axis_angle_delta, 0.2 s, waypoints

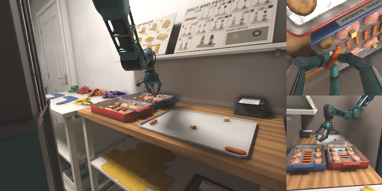R 470 400 103, 38 36 -85, 42 75 51, 18, tips 0 -20 153, 14 8 152, -14 8 152. Base. Camera -15 -389 270, 45 87 -19, 88 -46 -5

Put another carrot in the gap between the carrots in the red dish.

position: -2.3 2.5 0.0; rotation: 0.30 0.23 -0.93 16.8; gripper: 0.3; thumb: 0.0 0.9 -0.3; index: -0.2 -0.5 -0.2; middle: 0.3 -0.6 -0.3
base: 0.0 0.0 0.0
